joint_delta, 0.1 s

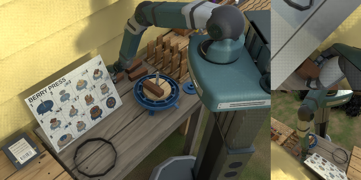R joints 50 101 62 -20 -1, 441 -433 21, 0 0 -100, 65 -76 0, 33, tips 15 21 125, 21 69 126, 4 69 126. Torso joints 986. Base. Camera 401 710 1153, -6 -68 -73, -100 9 -1

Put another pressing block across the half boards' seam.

R500500500500500483t501514497i499494498m500496499 B500500500
